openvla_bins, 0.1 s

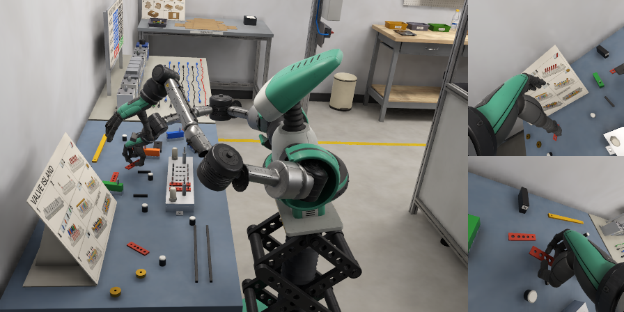R -383 35 1829, -7 90 43, -84 -29 47, 7, tips 18 31 107, 18 61 109, 6 45 63, -10 42 56, -22 42 51. L -311 -60 1440, -7 90 44, 99 2 11, 96, tips 15 12 123, 21 -106 124, 4 -106 125, -13 -107 122, -28 -104 102. Base. Camera 897, 7 -90 -44

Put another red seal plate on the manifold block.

131 130 121 129 109 119 0 128 128 128 128 128 128 128 128 128 128 128 128 128 128 128 128 128 128 128 128 128 255 128 128 128 128 128 128 128 128 128 128 128 128 128 128 128 128 128 128
